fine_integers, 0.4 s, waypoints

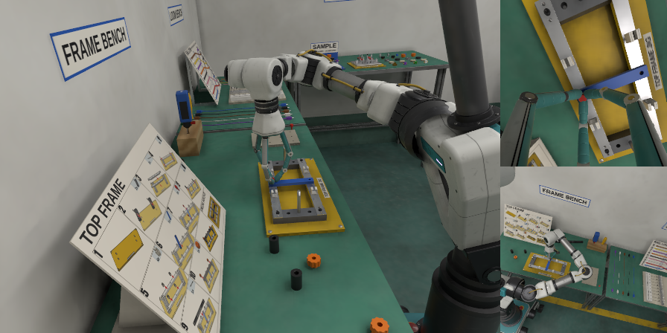R 486 -175 40, -3 -3 -100, -71 71 0, 4, tips 0 -9 198, 6 3 199, -8 4 198. Base. Camera 447 649 510, 11 -88 -46, -99 -8 -7
48588,-17491,3960,11856,-28632,227,352,0,-897,19837,563,294,19872,-816,416,19823,0,0,0

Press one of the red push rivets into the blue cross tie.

48605,-17522,3216,11836,-28589,259,0,0,-497,19737,163,194,19772,-316,116,19623,-17,6,0
